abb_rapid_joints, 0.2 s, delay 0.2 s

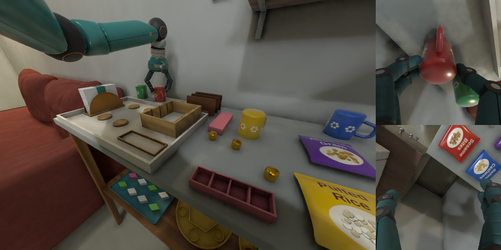R joints -5 143 29 110 -47 68 166, 426 -276 221, -1 0 -100, 64 77 -1, 126, tips 0 -75 146, 12 74 147, -12 74 147. L joints 49 69 -6 72 -128 97 156, 523 604 60, 8 24 -97, -94 34 1, 52, tips 0 35 145, 12 -34 147, -12 -34 146. Torso joints 415. Base. Head 44 28. Camera 166 63 193, 64 61 -47, 69 -72 0
T_ROB_R: MoveAbsJ [-5.3,143.4,29.0,109.9,-47.2,67.8,165.7], vmax, fine, tool0;
T_ROB_R: g_MoveTo 126.1;
T_ROB_R: Set_thumb [0.0,-74.9,145.6];
T_ROB_R: Set_index [11.5,73.7,146.7];
T_ROB_R: Set_middle [-11.5,73.7,146.7];
T_ROB_L: MoveAbsJ [49.2,69.5,-5.7,71.9,-128.4,97.5,156.3], vmax, fine, tool0;
T_ROB_L: g_MoveTo 51.7;
T_ROB_L: Set_thumb [0.0,34.8,145.5];
T_ROB_L: Set_index [11.5,-34.3,146.6];
T_ROB_L: Set_middle [-11.5,-33.6,146.4];
Set_torso [415.0];
Set_base [0.0,0.0,0.0];
Set_head [43.9,28.0];

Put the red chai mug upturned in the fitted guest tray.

T_ROB_R: Set_index [11.5,73.6,146.8];
T_ROB_R: Set_middle [-11.5,73.6,146.8];
T_ROB_L: MoveAbsJ [49.4,69.6,-5.7,72.0,-128.4,97.7,156.3], vmax, fine, tool0;
T_ROB_L: g_MoveTo 32.9;
T_ROB_L: Set_thumb [0.0,10.8,138.5];
T_ROB_L: Set_index [11.5,-16.8,142.6];
T_ROB_L: Set_middle [-11.5,-16.0,142.6];
